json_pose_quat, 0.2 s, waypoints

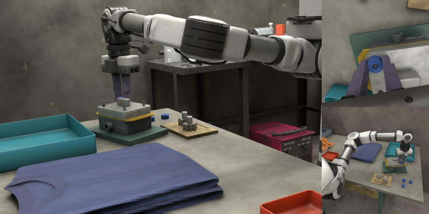R 743 -134 99, 0 0 -100, -70 71 -1, 23. Base. Camera 697 1056 328, -5 -97 -22, -100 6 -6
{"arm": {"position": [0.743, -0.134, 0.099], "rotation": [0.001, -0.381, 0.925, -0.003], "gripper": 0.023}, "base": [0.000, 0.000, 0.000]}

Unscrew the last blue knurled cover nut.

{"arm": {"position": [0.744, -0.134, 0.099], "rotation": [0.002, -0.593, 0.805, -0.002], "gripper": 0.000}}
